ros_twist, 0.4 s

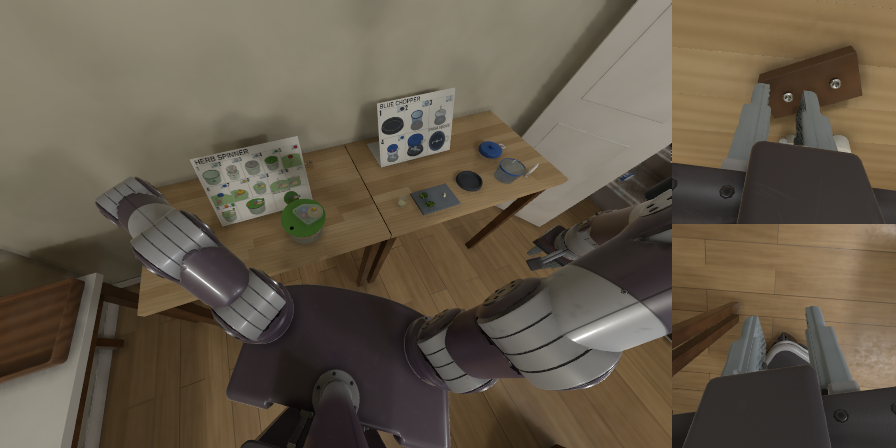R 336 -476 316, 23 -25 -94, -72 -70 1, 34. L 230 558 45, 0 0 -100, -42 91 0, 24. Base. Camera 7 14 871, 50 10 -86, 20 -98 0

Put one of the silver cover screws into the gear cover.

right_twist: {linear: {x: 0.000, y: 0.001, z: 0.000}, angular: {x: 0.00, y: 0.00, z: 0.00}}
right_gripper: {position: 0.034}
left_twist: {linear: {x: 0.003, y: 0.010, z: -0.039}, angular: {x: 0.00, y: 0.00, z: 0.02}}
left_gripper: {position: 0.023}
cmd_vel: {linear: {x: 0.000, y: 0.000}, angular: {z: 0.000}}
